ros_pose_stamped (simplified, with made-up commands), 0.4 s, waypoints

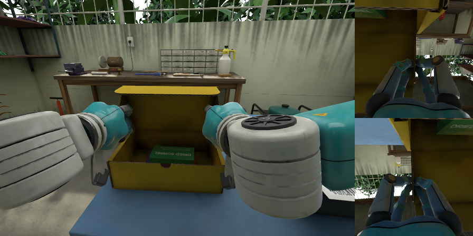R 495 -86 143, 98 -1 -21, 16 70 70, 6, tips 0 -13 119, 4 0 122, 0 7 123, -11 0 123. L 503 124 141, 97 -7 -22, -11 70 -70, 6, tips 0 13 119, 4 0 123, 0 -7 123, -10 0 123. Base. Head 0 22. Camera 169 0 276, 93 0 -38, 0 -100 0
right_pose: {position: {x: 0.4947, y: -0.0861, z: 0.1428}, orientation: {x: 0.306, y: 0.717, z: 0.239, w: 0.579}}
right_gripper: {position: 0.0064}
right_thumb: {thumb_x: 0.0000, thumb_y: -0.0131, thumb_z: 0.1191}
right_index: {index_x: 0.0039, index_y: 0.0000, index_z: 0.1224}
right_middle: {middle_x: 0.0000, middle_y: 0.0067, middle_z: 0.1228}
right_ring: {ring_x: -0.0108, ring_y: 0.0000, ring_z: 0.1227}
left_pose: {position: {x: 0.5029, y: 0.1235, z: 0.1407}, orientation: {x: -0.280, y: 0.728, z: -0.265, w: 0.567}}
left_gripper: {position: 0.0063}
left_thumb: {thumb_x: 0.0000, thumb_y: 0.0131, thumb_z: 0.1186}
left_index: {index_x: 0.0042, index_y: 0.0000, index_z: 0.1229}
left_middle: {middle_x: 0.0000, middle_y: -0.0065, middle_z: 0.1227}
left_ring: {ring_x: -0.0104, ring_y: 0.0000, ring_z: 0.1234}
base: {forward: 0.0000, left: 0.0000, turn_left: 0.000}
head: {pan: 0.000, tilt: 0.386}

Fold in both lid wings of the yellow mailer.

right_pose: {position: {x: 0.4813, y: -0.0851, z: 0.1205}, orientation: {x: 0.276, y: 0.696, z: 0.261, w: 0.610}}
right_gripper: {position: 0.0000}
right_thumb: {thumb_x: 0.0000, thumb_y: -0.0114, thumb_z: 0.1176}
right_index: {index_x: -0.0191, index_y: 0.0020, index_z: 0.1053}
right_middle: {middle_x: 0.0000, middle_y: -0.0146, middle_z: 0.1072}
right_ring: {ring_x: 0.0115, ring_y: 0.0020, ring_z: 0.1076}
left_pose: {position: {x: 0.4919, y: 0.1234, z: 0.1202}, orientation: {x: -0.253, y: 0.706, z: -0.290, w: 0.594}}
left_gripper: {position: 0.0000}
left_thumb: {thumb_x: -0.0010, thumb_y: 0.0131, thumb_z: 0.1186}
left_index: {index_x: -0.0187, index_y: -0.0020, index_z: 0.1050}
left_middle: {middle_x: 0.0000, middle_y: 0.0155, middle_z: 0.1071}
left_ring: {ring_x: 0.0146, ring_y: -0.0020, ring_z: 0.1064}
base: {forward: 0.0002, left: 0.0000, turn_left: -0.001}
